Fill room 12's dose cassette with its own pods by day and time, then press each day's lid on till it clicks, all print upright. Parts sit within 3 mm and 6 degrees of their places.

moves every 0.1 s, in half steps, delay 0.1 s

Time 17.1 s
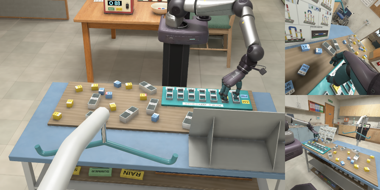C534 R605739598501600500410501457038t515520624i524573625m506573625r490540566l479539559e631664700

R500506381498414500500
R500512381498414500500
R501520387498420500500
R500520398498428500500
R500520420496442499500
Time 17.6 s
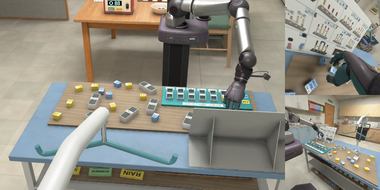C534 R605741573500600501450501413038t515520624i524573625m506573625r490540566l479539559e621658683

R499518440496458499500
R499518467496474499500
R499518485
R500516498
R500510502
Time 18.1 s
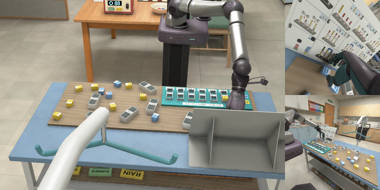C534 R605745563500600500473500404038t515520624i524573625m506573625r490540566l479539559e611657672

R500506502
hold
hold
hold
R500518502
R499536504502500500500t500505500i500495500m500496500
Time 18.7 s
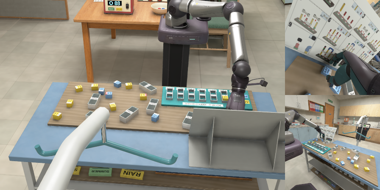C534 R605747563500600499473500404038t515520624i524573625m506573625r490540566l479539559e611658671

R499540504
R499528504t500505500i500495500m500496500e501528494
R500512502t500504500i500495500m500496500e504520501
Rt500504500i500495500m500496500
Rt500504500i500495500m500496500
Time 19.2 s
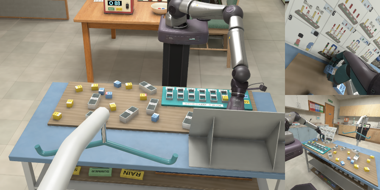C534 R605753563500600500473500404027t515526624i524567625m506569625r490540566l479539559e611662670

Rt500499500i499500500m500496500
Rt500501500i499498500m501500500
Rt501507498i499496499m500499499
R498486502t501512497i499494498m500497498r500500497l500500498
R497470503t501515496i499492498m499495498l501500497
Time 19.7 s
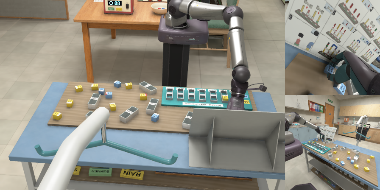C534 R605753563500600500473500404023t515527625i524565626m507566625r490540566l479539559e612663671

R494452507500504498500t501513497r500500497
R488442516500508498500r500500497l501501498
R474436533500516500500t502512497r500500497l500500498
R459438554500528500500r500500497l500500498
R441454581500542500500r500500497l500500498
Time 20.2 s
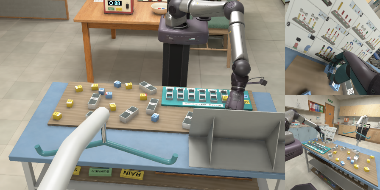C534 R604745565500600501469501405021t514528624i524564626m506566625r490540561l479540555e613656673

R425472604500554500500
R411486623502562502500r500501498l500501498
R404492634502568502500e553506582
R399496637502572502500e548516576
R397498639500574500500r499501499l500501499e542520569
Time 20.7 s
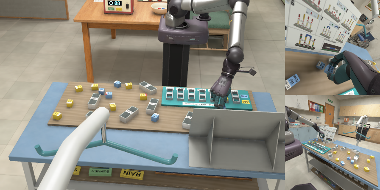C534 R589739586501600500436501423021t514528624i524564626m506565625r491540558l479541552e622651688

R397498639500574500500
R397498641500572500500
R399498641502572502500r500501499l500500499
R399500639502572502500
R405502630502568502500e510516519
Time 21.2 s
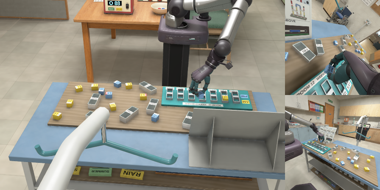C534 R568738615501600500406501465021t514528624i524564626m506565625r490541557l478542551e629653701

R414506618502562500500e506516508
R431510595502550500500e502516498
R449516571502536500500e500518492
R470518541502522500500
R485520521
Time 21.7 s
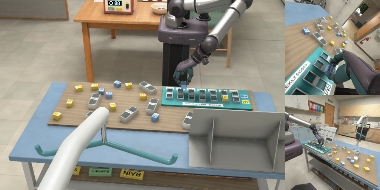C534 R551740637501600500400501506021t514528624i524564626m506565625r490542556l478541551e630655703

R494516507
R497510503
R498506502
hold
hold
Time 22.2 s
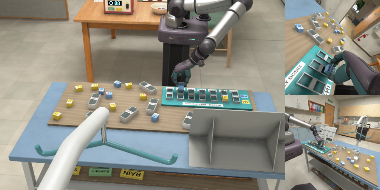C534 R550743640500600501401500511021t514528624i524564626m506565625r490542556l478541551e630657702

hold
R498508500496502501500
R498516500491504502500
R498524500
R498526502
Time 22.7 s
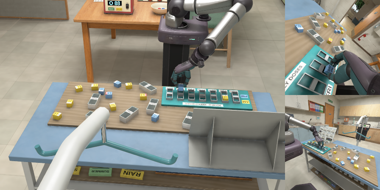C534 R550745639500600498401500512021t514528624i524564626m506565625r490542556l478541551e631658702

R498526502
R498526502
hold
hold
R500502502
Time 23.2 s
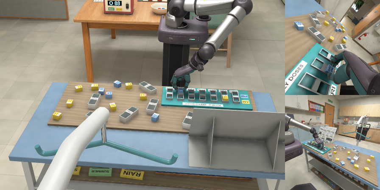C534 R549750639499600497401500512021t514528624i524564626m506565625r490542556l478541551e631662701

hold
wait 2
R498500502t501506499i500496499m500498500
Rt500499500i500499500m500499500
Rt500498500i500502500m500502500
R498496502t500496500i500505500m500504500
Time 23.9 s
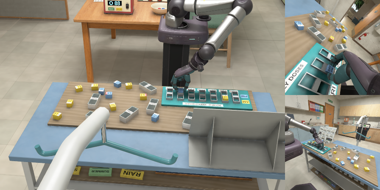C534 R549750639499600497401500512023t514527624i524565626m506566625r490542556l478541551e631662701

R500486502t500495500i500508500m500507500r500499502l500499501
R497474503t501498500i500504500m500503500r500498503
R493460505500502500500t501496500i500505499m500504500r500499506l501498505
R483452504500504500500r500499504l501499504
R460450503500508500500i500502500e491482486
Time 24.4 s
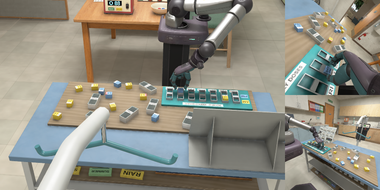C534 R549746639499600497401500513035t515522624i524572625m506572625r490540561l478540554e631660701

R435454506500514500500r500500502l500500502
R401468511500522500500r500500502
R374480513500528500500r500500502l500500502
R351492516500532500500r500500502
R341496515500534500500r500500502l501500502e417508375
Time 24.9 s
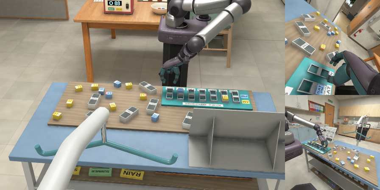C534 R532739641499600497403500526038t515520624i524574626m506574625r490540564l478539557e626656692

R336498517500536500500r500500502e403514374
R334498518500536500500e388520377
R332498520502536500500l500500501e376518384
R332498520502536500500e366520394
R332498520500536500500e352528403
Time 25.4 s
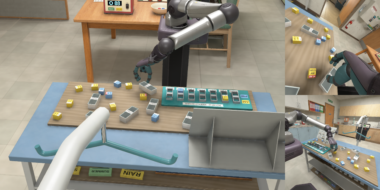C534 R497738644499600499413500550038t515520624i524574626m506574625r490540566l479539559e604658665

R332498518500536500500
R334500518500536500500
R334500518500536500500
R332500520500536500500e329534459
R332500520500534500500e323538475
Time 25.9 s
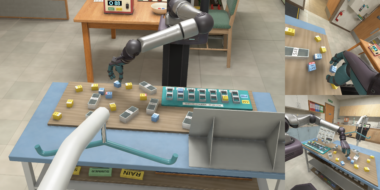C534 R462738647499600500430500571038t515520624i524574626m506574625r490540566l479539560e572663648

R332506520500534500500e315538491
R336512519500534500500e316542508
R344518518498534500500e318544525
R359522516498530500500
R390524514498524500500
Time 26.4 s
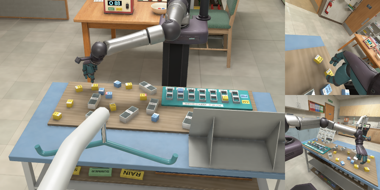C534 R428741650500600500450500586038t515520624i524574626m506574625r490540566l479539560e533671646

R422520509500518500500
R456520506
R481518504
R496514501
R500508500
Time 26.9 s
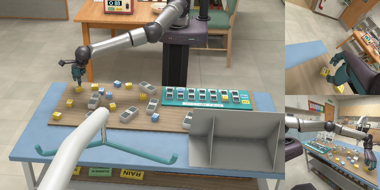C534 R415745651500600501459500591038t515520624i524574626m506574625r490540566l479539560e512677653

hold
R502502502
hold
hold
hold
hold
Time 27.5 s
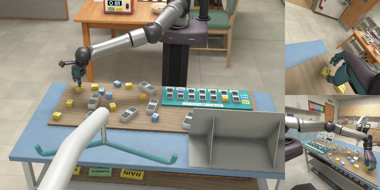C534 R415747651500600500458500591038t515520624i524574626m506574625r490540566l479539560e512678653

hold
hold
R504498501
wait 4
R500510498
R501520496
R500530498
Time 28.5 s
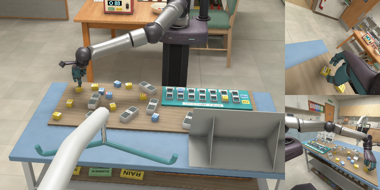C534 R415747651500600500458500591038t515520624i524574626m506574625r490540566l479539560e512678653

R500532500t500505500i500494500m500496500
R500524500
R502516500t500505500i500494500m500496500
Rt500504500i500494500m500495500
Rt500504500i500494500
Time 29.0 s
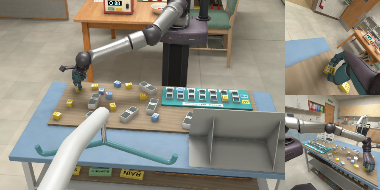C534 R415753651500600500458500591029t515525624i524568626m506570625r490540566l479539560e511681654

Rt500504500i500493500m500495500
Rt500499500i500499499m500495500
Rm500498500
Rt500507498i499495498r500500499
Rt501514497i499492499m500498499r500500497l500500498
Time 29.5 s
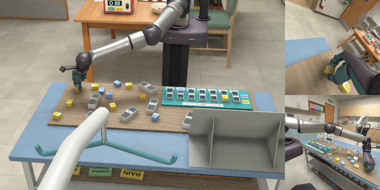C534 R415753651500600500458500591024t515525625i524564625m506564625r490540566l479539560e511681654

Rt501516496i499491498m500496498l501500497
Rm500495498r500500497
Rr500500497l501501497
Rt503514497r500500497
Rr500500497l500500498
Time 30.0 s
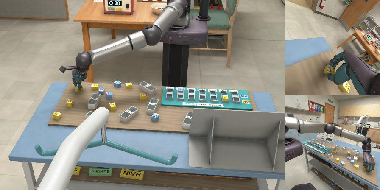C534 R415753651500600500458500591021t514527624i525562626m506565625r490540562l479540556e511681654

R502492502r500500497l500500498
R502480502498500500500
R503464503498498500500i498491498r500501498l500501498
R512450503498494500500
R527440498500484502500e551464475
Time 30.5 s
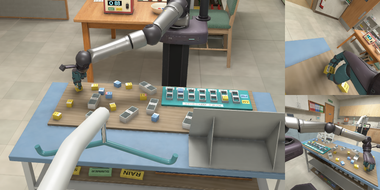C534 R415751651500600500458500591021t515527625i525563626m506565625r490540558l479540553e512680653

R550436495500470502500i498491497r500501499l500501498e588458462
R581446487500452502500e629450457
R614464485500434500500e663440461
R640482480500420500500r499501499e686432474
R658492482502410500500
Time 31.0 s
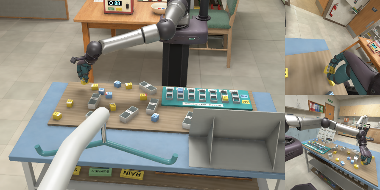C534 R426740648500600499437501578021t515527625i524563626m506565625r490541557l478542551e531670646

R664496483502406502500
R666498484502404502500
R666500482502404500500
R666502482502404500500
R664504481502404500500
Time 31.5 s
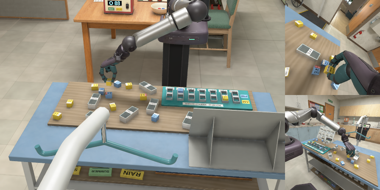C534 R460739643500600498402501521021t515527625i524563626m506565625r490542556l478542551e565645650

R664502481502402500500
R663496477502402502500
R664490471500400502500
R665490467498400502500
R665492469496400499500
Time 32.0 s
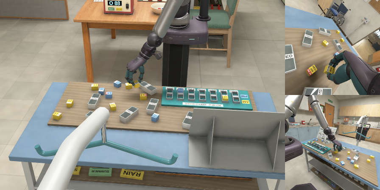C534 R495740640500600501412501453021t515527625i524563626m506565625r490542556l478542551e552609673

R666494472496400499500
R666496474498400498500
R665500476498402498500
R663502475500402498500
R663502477500402498500
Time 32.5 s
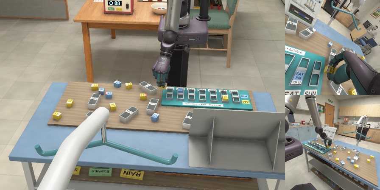C534 R530739633499600500465499406021t515527625i524563626m506565625r490542556l478542551e543602682

R663502477500402498500
R663502477500402498500
R663502477500402498500
R663502477500402498500
R661502477502402498500
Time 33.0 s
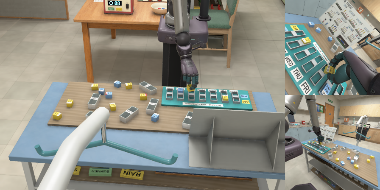C534 R565739628499600499535500406021t515527625i524563626m506565625r490542556l478542551e539604680

R661502477502402500500
R660502474500404500500
R652500473500408500500
R640500472500414498500
R616506475500428498500
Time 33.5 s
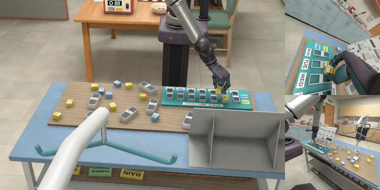C534 R600739624499600500588501453021t515527625i524563626m506565625r490542556l478542551e523623666

R590514483500444498500
R559520491500464498500
R531520497500480498500
R510518500
R502512502
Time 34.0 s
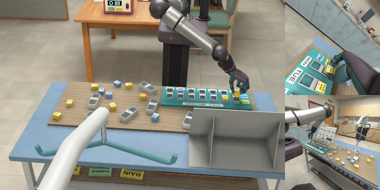C534 R618742620499600500599501489021t515527625i524563626m506565625r490542556l478542551e520648654

R498508502
hold
hold
hold
hold
hold
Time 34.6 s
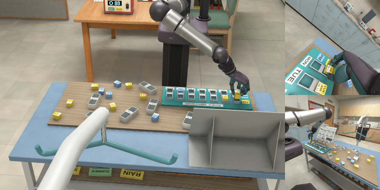C534 R618744620500600500600500491021t515527625i524563626m506565625r490542556l478542551e520650653

hold
R497498503
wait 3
R498506500503508497500
R496512499505514495500
R496520499505514495500
R498522500
R500524502
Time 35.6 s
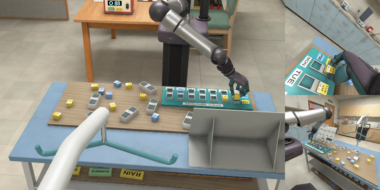C534 R618746620502600502599498485021t515527625i524563626m506565625r490542556l478542551e520651653

R500524502
R498518502t503513497i499490497r500501500
hold
hold
hold
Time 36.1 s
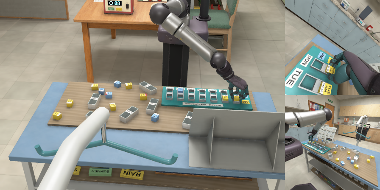C534 R618750620502600502599498484021t515527625i525563626m506565625r490543556l478542551e520653652

R498500502t502510498i498492498m499497499
Rt501503499i499497499m500499499
Rt500499500i500501500m500501500
R498496502t500497500i500503500m500503500
R498486502t500495500i500505500m500505500
R500472502t500498500m500502500r500499502l500499501
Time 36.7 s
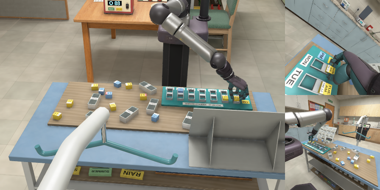C534 R618750620502600502599498484025t515526625i525565626m506566625r490543556l478542551e520653652

R502460498t500494500i500509499m500506500r500498504
R507452489t500497500i500506499r500499504l501498505
R515458471l501499503
R525466450500502502500i499501500m500501500r500498504l501498504
R540480423l500499504
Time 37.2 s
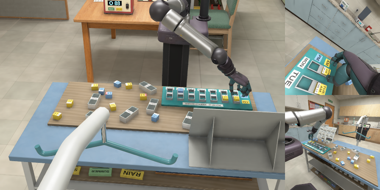C534 R619743618502600502599498484038t515520625i524574625m506574625r490541560l479540554e520650653

R551490403497502503500r500499503
R555504391498502502500r500500502l500501503
R554514395498504502500l501500502
R544520415r500500502
R530522439498502502500r500501501
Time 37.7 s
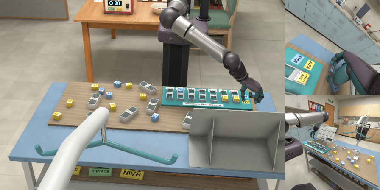C534 R629742598501600502598500482039t515520625i524574625m506574625r490540565l479539559e534658647

R516520465
R508518483
R501512496
R500510502
hold
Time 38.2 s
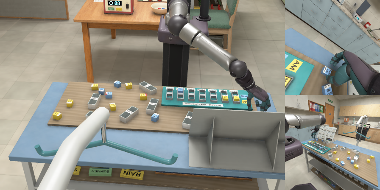C534 R633746589500600501598500481039t515520625i524574625m506574625r490540566l479539560e542665645

hold
hold
R498498502
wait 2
R498516502e500520498
R498534502498502500500t500506500i500495500m500495500e498532498
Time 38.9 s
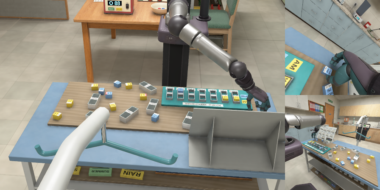C534 R633747590500600501598500481039t515520625i524574625m506574625r490540566l479539560e542665645

R498538502e498530500
R498528502t500505500i500495500m500495500e502520498
Rt500505500i500495500m500495500
Rt500505500i500495500m500495500
Rt500505500i500495500m500495500
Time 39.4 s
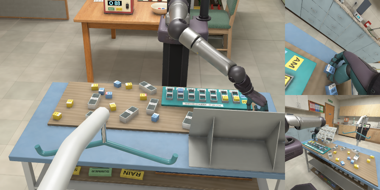C534 R633753589500600500598500480025t515527625i524567625m506567625r490540566l479539560e542670645

Rt500501500i500499500m500499500
Rt500506498i500498499m500498499l500501499
R500498502t501511497i499496499m500495498r500500497l500500498
R499486504t501514496i499494498m500494497l501500497
R499470504r500500497l501500497
R494452507i499493498m500493497r500500497
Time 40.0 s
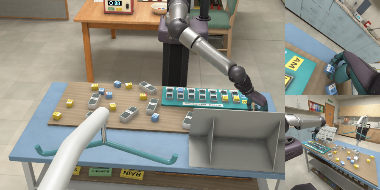C534 R633752590500600500598500480021t515529624i523565625m506565625r490540563l479539557e542669645

R491442512r500500497l500500497
R481436529500498500500r500500497
R471440547500496500500
R458454570m499493498r500501497l500501498
R443472588500494500500
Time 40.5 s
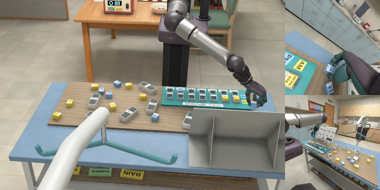C534 R630741595500600500598500481021t515529624i523565625m507565625r490540559l479539554e537660646

R434486602500494500500
R430494609500492500500r499501499l500501499e416454538
R429498615
R429500615502494500500
R432502610502494500500r500501499l500501499
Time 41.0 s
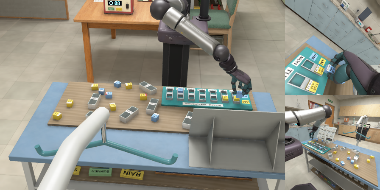C534 R617738616500600499599500486021t515529624i523565625m506565625r490542557l478541552e521648653

R439504599502494500500
R451510579500494500500
R465516558
R480518534
R490518516502498500500
